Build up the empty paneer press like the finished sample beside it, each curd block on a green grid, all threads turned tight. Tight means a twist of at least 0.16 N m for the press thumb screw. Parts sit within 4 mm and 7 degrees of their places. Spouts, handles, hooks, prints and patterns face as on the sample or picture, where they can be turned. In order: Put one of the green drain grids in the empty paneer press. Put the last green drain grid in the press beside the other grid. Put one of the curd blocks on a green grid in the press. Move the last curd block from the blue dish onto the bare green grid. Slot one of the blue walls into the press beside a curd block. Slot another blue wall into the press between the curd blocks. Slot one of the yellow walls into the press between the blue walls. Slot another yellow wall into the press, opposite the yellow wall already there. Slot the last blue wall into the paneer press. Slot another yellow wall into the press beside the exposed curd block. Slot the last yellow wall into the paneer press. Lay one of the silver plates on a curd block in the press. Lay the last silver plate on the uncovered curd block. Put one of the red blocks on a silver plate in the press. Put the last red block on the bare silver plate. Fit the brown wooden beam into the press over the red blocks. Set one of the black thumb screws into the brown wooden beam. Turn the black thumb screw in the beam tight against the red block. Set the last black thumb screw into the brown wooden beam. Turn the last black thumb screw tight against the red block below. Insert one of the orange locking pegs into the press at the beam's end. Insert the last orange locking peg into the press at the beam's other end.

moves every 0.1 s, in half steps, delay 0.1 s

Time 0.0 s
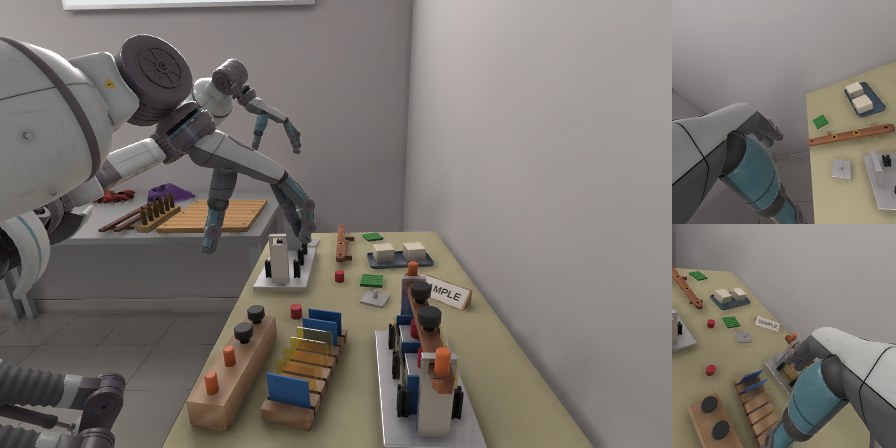C519 R469549383501600501593499536119t521486652i530630654m506630655e386529280 L451537549500600500407500463119t521514652i530370654m506370654e342537596

hold
R500496500 L500496500
R498486499e496482500 L498484499e515512497
R498472499e491464500 L498468499e524512493
R498458499e487446499 L498458499e526504490
R497450501e486436501 L498450499e526494487
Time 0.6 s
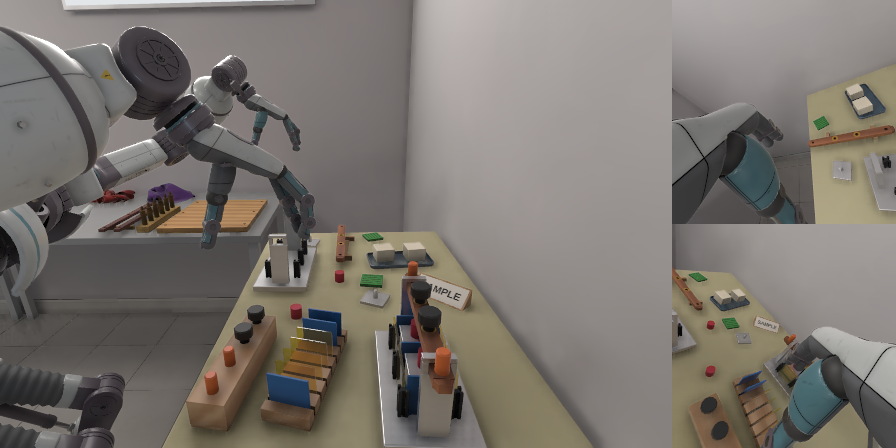C519 R469545383501600501593499536119t521486652i530630654m506630655e384522280 L450532548501600499407500463119t521514652i530370654m506370654e346538595

R498446499501500498500e487436502 L498448499e521486487
R500450500e488438500 L500450500501500498500e516480488
R501456498e490442501 L500456500e510474490
R500458500e492442502 L500458500e510474490
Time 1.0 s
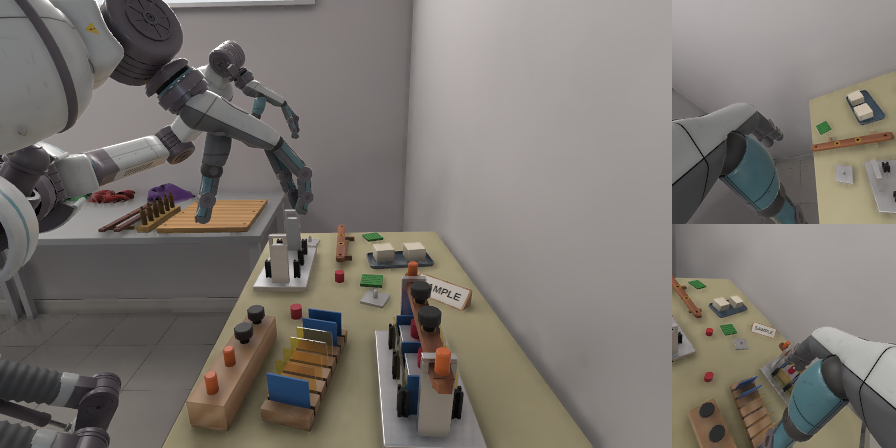C519 R469534383501600501593499536119t521486652i530630654m506630655e382509280 L450522548501600500407501463119t521514652i530370654m506370654e349534593

R500456500e492444502 L500458500e513472489
R502454501e492444502 L503454499e513470489
R500458500e495448502 L500458500e510472490
R500454500e495446502 L500454500e510470490
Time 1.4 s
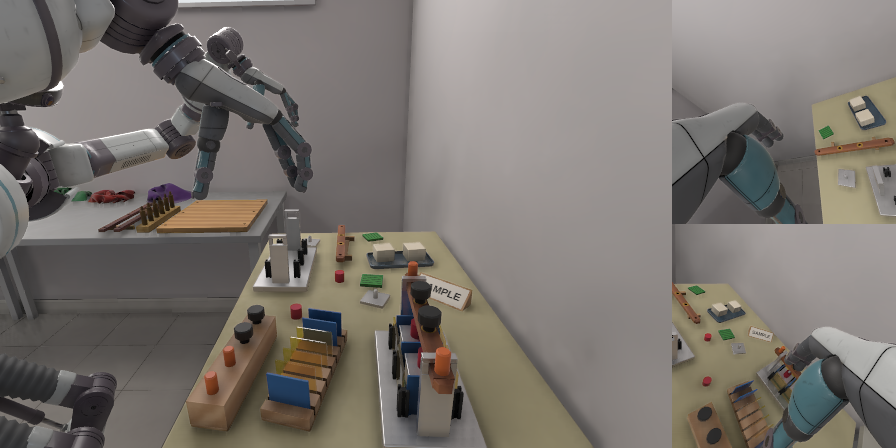C519 R469525383501600501593499536119t521486652i530630654m506630655e380498281 L450513548501600500407501463119t521514652i530370654m506370654e351528591

R500456500e495444502 L500456500e510468490
R500452500e494440503 L502452501e513468489
R500452500e494440503 L500454500e514470487
R502450501e494440503 L500452500e514470487
